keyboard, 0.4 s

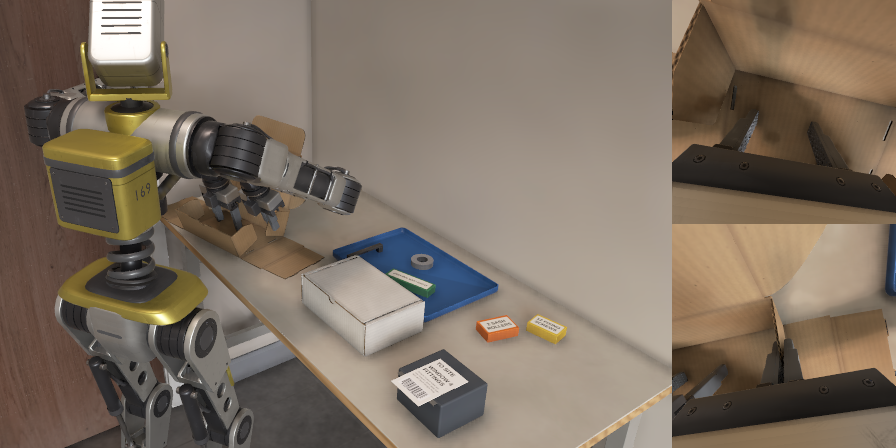R -160 814 1574, 26 92 29, 75 0 -66, 3. L -291 849 1662, 16 97 18, 75 0 -67, 70. Base. Camera 865, 0 46 89, 100 -1 0

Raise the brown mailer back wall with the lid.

R> f23
